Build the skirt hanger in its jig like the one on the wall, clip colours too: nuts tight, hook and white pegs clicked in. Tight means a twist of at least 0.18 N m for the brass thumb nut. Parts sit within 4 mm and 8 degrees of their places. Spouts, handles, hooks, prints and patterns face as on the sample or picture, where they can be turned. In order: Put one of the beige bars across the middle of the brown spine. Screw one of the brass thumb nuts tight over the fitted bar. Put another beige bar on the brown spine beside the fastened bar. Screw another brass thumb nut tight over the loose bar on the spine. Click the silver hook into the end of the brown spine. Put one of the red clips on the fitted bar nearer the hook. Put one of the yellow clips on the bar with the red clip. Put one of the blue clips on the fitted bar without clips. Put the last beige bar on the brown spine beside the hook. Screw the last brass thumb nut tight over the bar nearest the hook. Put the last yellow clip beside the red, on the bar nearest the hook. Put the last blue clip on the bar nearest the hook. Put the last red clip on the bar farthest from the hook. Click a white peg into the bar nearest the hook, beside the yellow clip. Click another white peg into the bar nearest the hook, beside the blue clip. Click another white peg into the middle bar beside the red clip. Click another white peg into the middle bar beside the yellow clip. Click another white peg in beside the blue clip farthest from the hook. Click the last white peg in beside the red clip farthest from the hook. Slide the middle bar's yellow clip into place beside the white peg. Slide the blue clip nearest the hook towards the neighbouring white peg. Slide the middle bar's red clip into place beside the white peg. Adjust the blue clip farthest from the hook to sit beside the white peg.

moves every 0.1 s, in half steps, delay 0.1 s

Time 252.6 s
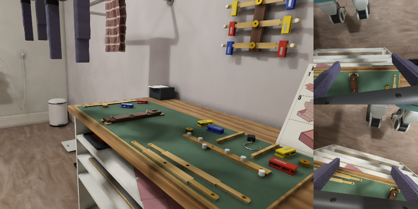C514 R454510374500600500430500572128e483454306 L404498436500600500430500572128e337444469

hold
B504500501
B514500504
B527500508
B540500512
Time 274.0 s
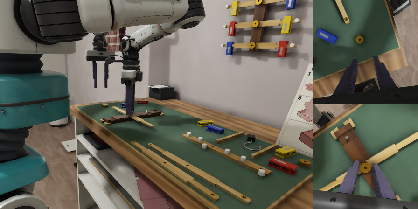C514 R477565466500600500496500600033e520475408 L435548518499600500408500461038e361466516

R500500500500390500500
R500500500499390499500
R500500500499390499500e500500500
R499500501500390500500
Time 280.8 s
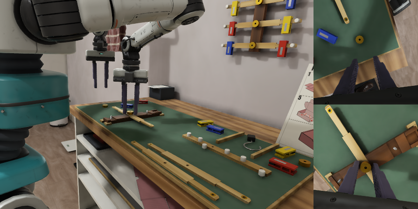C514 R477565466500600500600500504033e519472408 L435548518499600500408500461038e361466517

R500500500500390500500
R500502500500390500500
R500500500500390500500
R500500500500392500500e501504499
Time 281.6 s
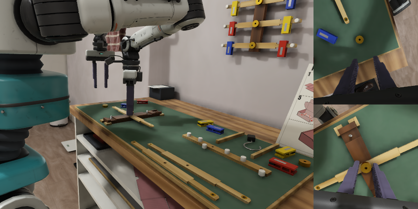C514 R477565466500600500485500599033e520476408 L435548518499600500408500461038e361466516

R500500500500390500500
R500500500500392500500
R500500500500392500500
R500500500500390500500
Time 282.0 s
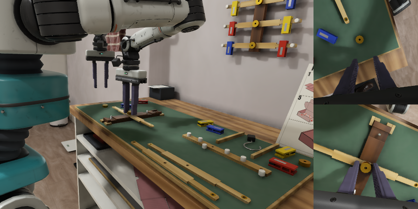C514 R477565466500600500417500556033e520477408 L435548518499600500408500461038e361466516

R500500500500390500500e500498500
R500500500500396500500
R500500500500408500500
R500500500500444500500
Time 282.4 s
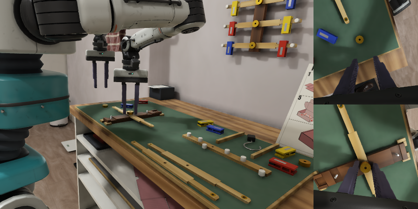C514 R477565466500600500402500478033e521478408 L435548518499600500408500461038e361466516

hold
hold
hold
R500502500500500500467
hold
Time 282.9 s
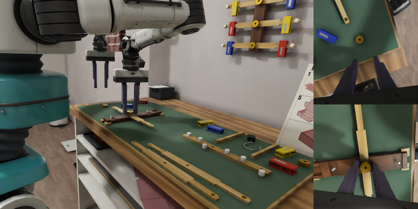C514 R477565466500600500407500463033e521479408 L435548518499600500408500461038e361466516

R500500500
hold
hold
hold
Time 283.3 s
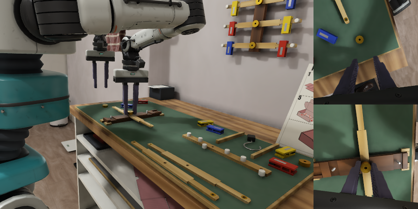C514 R477565466500600500407500463025e521479408 L435548518499600500408500461038e361466516

R500500500500520500500
R500500500500558500500
R500500500500588500500
R500500500499602499500
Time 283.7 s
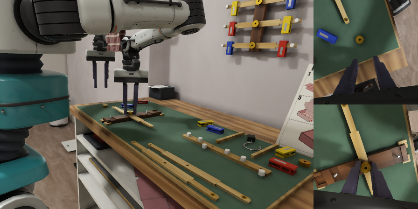C514 R477565466500600500400500492025e521479408 L435548518499600500408500461038e361466516

R500500500499608499500e497488503
R500500500500610500500
R500500500500610500500
R500500500500610500500
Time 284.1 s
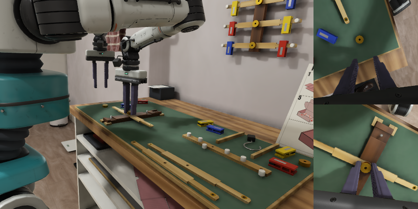C514 R477565466500600500426500567025e520477408 L435548518499600500408500461038e361466517

R500500500500610500500e499488499
R500500500500608500500
R500500500500608500500
R500500500500610500500
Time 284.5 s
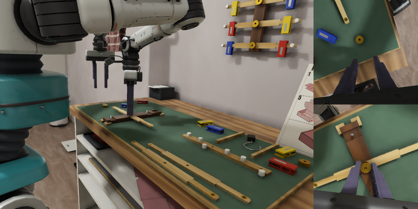C514 R477565466500600500500500600025e520476408 L435548518499600500408500461038e361466516

R500500500500610500500
R500500500499610501500e496490504
R500500500499610501500
R500500500500610500500
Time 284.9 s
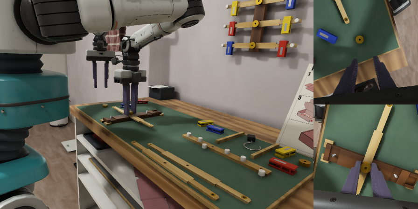C514 R477565466500600500575500567025e519474408 L435548518499600500408500461038e361466516

R500500500500610500500
R500500500500608500500e496486501
R500500500500608500500
R500500500500610500500
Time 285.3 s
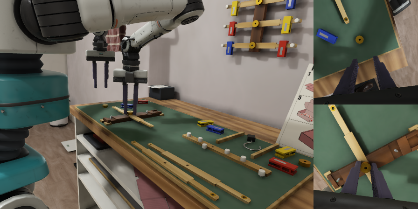C514 R477565466500600500599500490025e519472409 L435548518499600500408500461038e361466516

R500500500500606500500
R500500500500598500500
R500500500500572500500
R500500500500534500500
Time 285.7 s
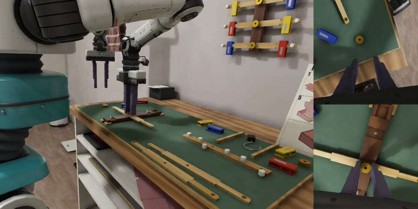C514 R477565466500600500565500424025e518470409 L435548518499600500408500461038e361466516

hold
hold
R500500500500526500500e496490501
R500500500500554500500
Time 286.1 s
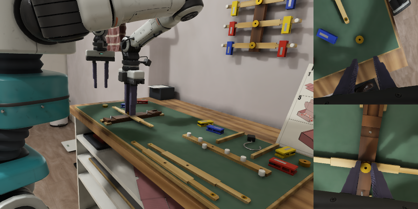C514 R477565466500600500556500417025e518470409 L435548518499600500408500461038e361466516

R500500500500580500500
R500500500500600500500
R500500500500608500500
R500500500500606500500
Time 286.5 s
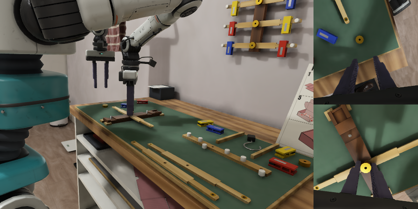C514 R477565466500600500494500400025e517467410 L435548518499600500408500461038e361466516

R499500501500588500500e490484507
R499500501500566500500
R500500500500536500500
R500500500500512500500
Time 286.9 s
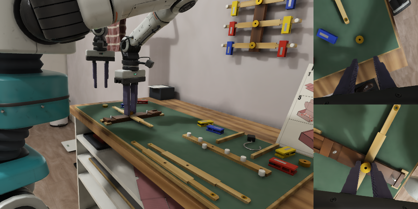C514 R477565466500600500439500421025e515464410 L435548518499600500408500461038e361466516

hold
hold
R500500500500500500510
R500500500500500500508
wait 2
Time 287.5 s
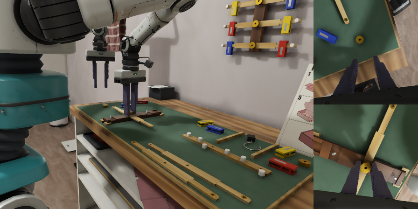C514 R477565466500600500437500423026e515464410 L435548518499600500408500461038e361466516

R500500500500492500500
R500500500500458500500
R500500500500422500500
R500500500500402500500
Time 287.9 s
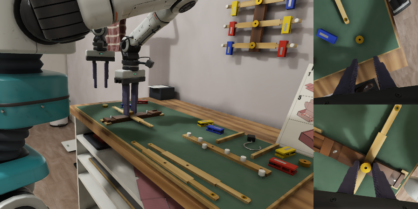C514 R477565466500600500448500414033e515465410 L435548518499600500408500461038e361466516

R500500500500394500500
R500500500500392500500
R500500500500390500500e503510500
R500500500500390500500
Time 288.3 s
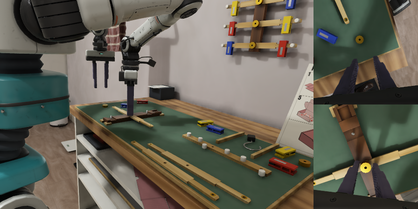C514 R477565466500600500524500403033e517468409 L435548518499600500408500461038e361466516

R500500500500390500500
R500500500500390500500
R500500500500392500500
R500500500500392500500e504506496
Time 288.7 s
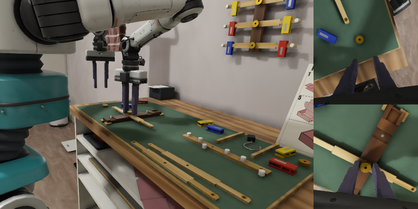C514 R477565466500600500588500453033e518471409 L435548518499600500408500461038e361466517

R500500500501390501500
R500500500500390500500
R500500500500390500500
R500500500500390500500e503504497
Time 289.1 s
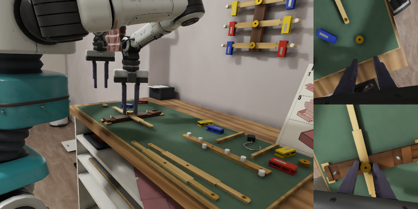C514 R477565466500600500594500534033e519473409 L435548518499600500408500461038e361466517

R500500500500392500500
R500500500500392500500
R500500500500390500500
R500500500500390500500
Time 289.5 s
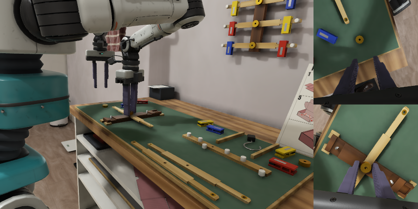C514 R477565466500600500547500588033e520475408 L435548518499600500408500461038e361466516

R500500500500390500500e501502499
R500500500500392500500
R500500500500392500500
R500500500500390500500
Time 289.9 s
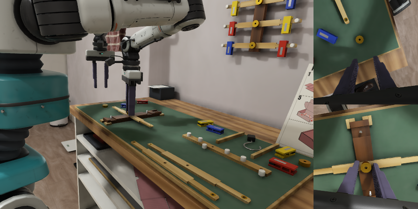C514 R477565466500600500457500590033e520477408 L435548518499600500408500461038e361466516

R500500500499390499500
R500500500500390500500e500500500
R500500500500392500500
R500500500500396500500
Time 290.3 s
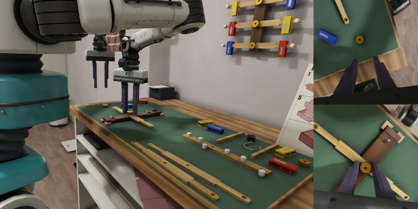C514 R477565466500600500407500538033e521478408 L435548518499600500408500461038e361466516

R500500500500408500500
R501500499500444500500
R500500500
hold
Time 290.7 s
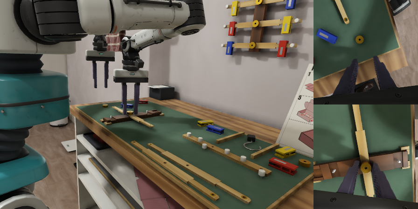C514 R477565466500600500406500465033e521479408 L435548518499600500408500461038e361466516

hold
R500500500500500500467
hold
hold
hold
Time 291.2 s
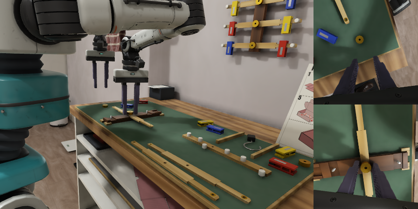C514 R477565466500600500407500464033e521479408 L435548518499600500408500461038e361466516

hold
hold
R500500500500504500500
R500500500500526500500
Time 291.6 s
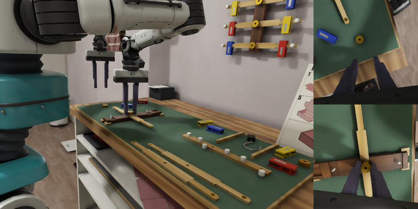C514 R477565466500600500406500465024e521479408 L435548518499600500408500461038e361466516

R500500500500552500500
R500500500500580500500e497492503
R500500500500600500500
R500500500500608500500
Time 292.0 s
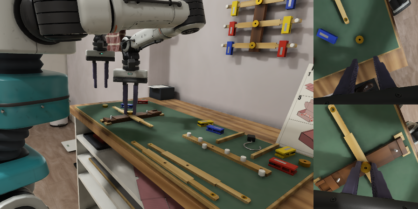C514 R477565466500600500401500511024e521479408 L435548518499600500408500461038e361466516

R500500500499606499500
R500500500499590499500
R501502499500568500500e497494503
R501502499500536500500
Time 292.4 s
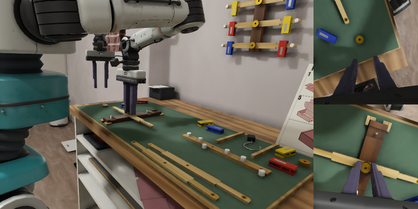C514 R477565466500600500433500574024e520478408 L435548518499600500408500461038e361466516

R501500499500512500500
hold
hold
R500500500499526499500
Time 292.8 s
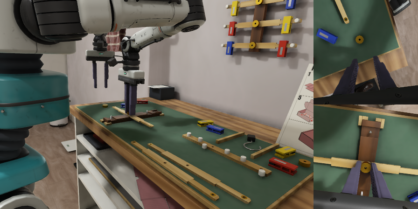C514 R477565466500600500442500581024e520477408 L435548518499600500408500461038e361466517

R500500500500554500500
R500502500500580500500
R500502500500600500500e496492504
R500500500500608500500
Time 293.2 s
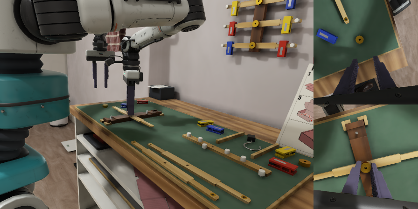C514 R477565466500600500485500599024e520477408 L435548518499600500408500461038e361466516

R500500500500606500500
R500500500500588500500
R500500500499566501500
R500500500499538501500
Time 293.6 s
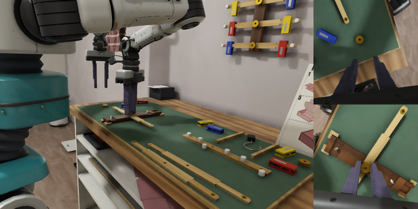C514 R477565466500600500554500584024e520475408 L435548518499600500408500461038e361466516

hold
hold
R500500500500526500500e496492504
R500500500500556500500
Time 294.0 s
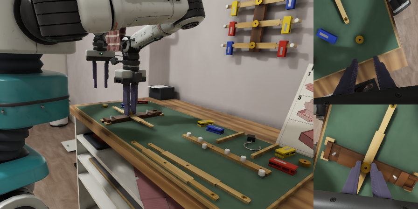C514 R477565466500600500565500576024e520475408 L435548518499600500408500461038e361466516

R500500500500580500500
R500500500500598500500
R500500500500608500500
R500500500500608500500e494484503
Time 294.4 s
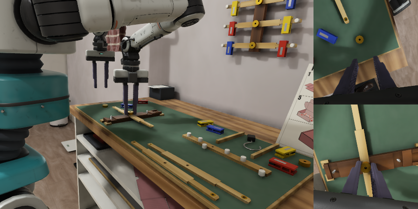C514 R477565466500600500598500521024e519474408 L435548518499600500408500461038e361466517

R499500499500592500500
R499500499500570500500
R500500500500540500500
hold
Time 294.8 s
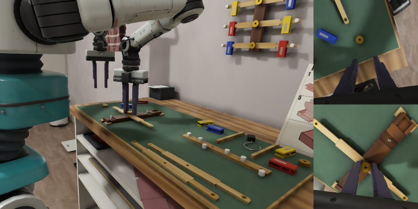C514 R477565466500600500592500462025e519471409 L435548518499600500408500461038e361466516

hold
R500500500500544500500
R500500500500588500500
R500500500500602500500
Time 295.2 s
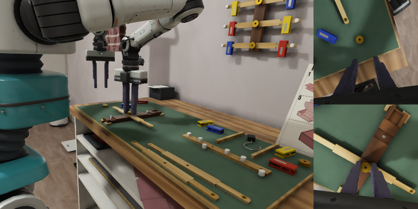C514 R477565466500600500580500440025e518471409 L435548518499600500408500461038e361466516

R500500500500596500500e493486504
R500500500500562500500
hold
hold
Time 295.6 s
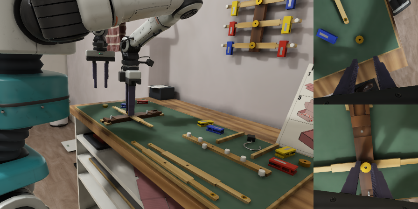C514 R477565466500600500536500407025e517468409 L435548518499600500408500461038e361466516

hold
R500500500500502500510
R500500500500502500508
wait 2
R504488496500496500500
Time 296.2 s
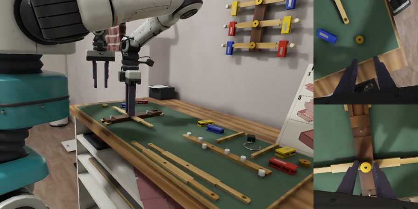C514 R477565466500600500536500407035e517468409 L435548518499600500408500461038e361466516

R509464486500492500500
R524456461500478500500
R544466426500458500500
R557482400499444501500
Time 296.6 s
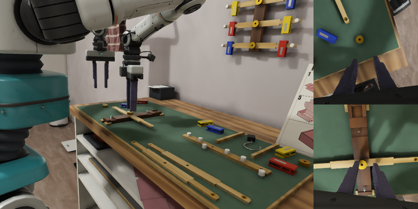C514 R479559462500600501544500410033e520465404 L434548518499600500408500461038e361466516

R563496392499438501500
R562504390499436499500e534510375
R559506387499436499500e521514368
R556504387499438499500e510526359
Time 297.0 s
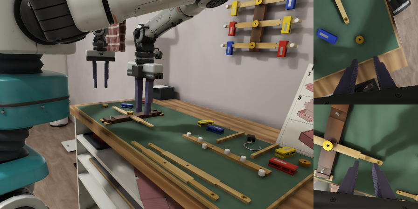C514 R493557439500600501579501439033e530466377 L435548518499600500408500461038e361466516

R555506386497438500500e498538354
R552506383497436500500e481554348
R548504381499436499500e460570343
R544504380499436499500
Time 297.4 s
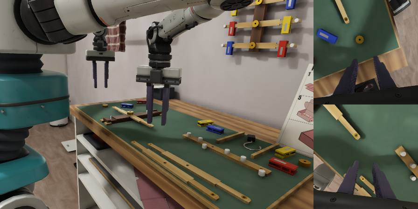C514 R505558414499600501598501482033e529475344 L435548518499600500408500461038e361466517

R540506378497436500500
R530506376496438498500
R521504376497438497500
R515504387496446498500
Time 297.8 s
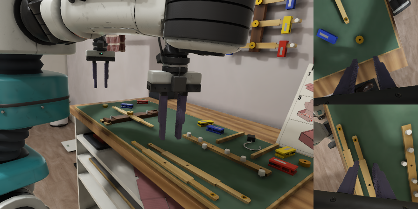C514 R513559388499600501595500530033e511495312 L435548518499600500408500461038e361466516

R509504410497458500500e407520444
R506502442497474500500e443496468
R504500475
R503500494497498500500
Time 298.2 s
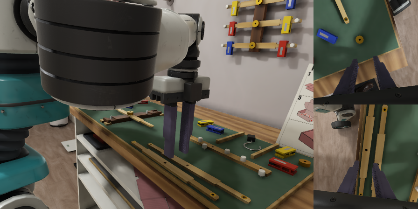C514 R515559368500600501580500559033e490503298 L435548518499600500408500461038e361466517

hold
hold
R500500500499500499494
hold
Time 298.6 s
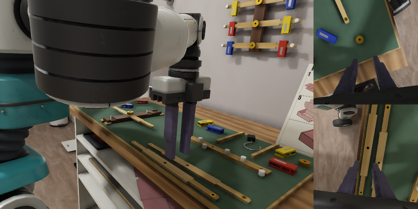C514 R515559368500600500580500560033e490502298 L435548518499600500408500461038e361466517

hold
hold
R500514500
R500536500
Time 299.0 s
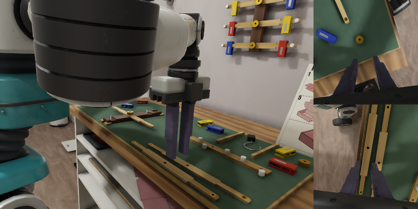C514 R515559368500600500580500560027e490502298 L435548518499600500408500461038e361466516

R500548500
R500544500
R500530500e497504500
R501514501
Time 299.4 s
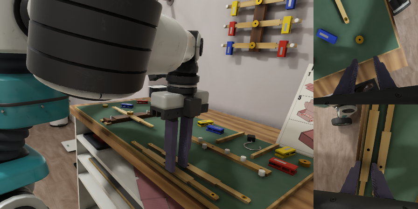C514 R515568368500600500580500560027e490500297 L435548518499600500408500461038e361466516

hold
hold
hold
R499500499500500500473
hold
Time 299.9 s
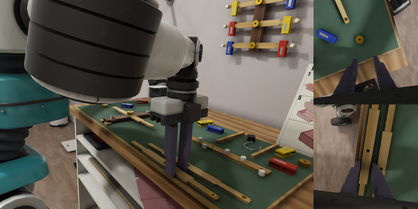C514 R515570368500600500580500560027e490501297 L435548518499600500408500461038e361466517

hold
hold
hold
hold
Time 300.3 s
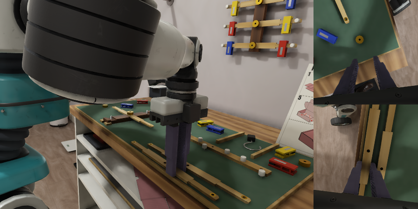C514 R515570368500600500580500560021e490501297 L435548518499600500408500461038e361466517

R500486500
R500460500
R498444521
R494440555
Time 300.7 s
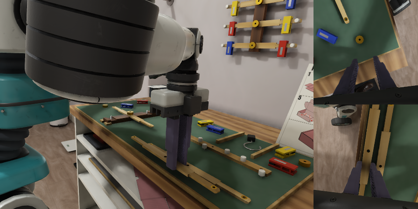C514 R515564368500600500580500560020e490501297 L435548518499600500408500461038e361466517

R490452586
R485476607
R473496615
R461502613
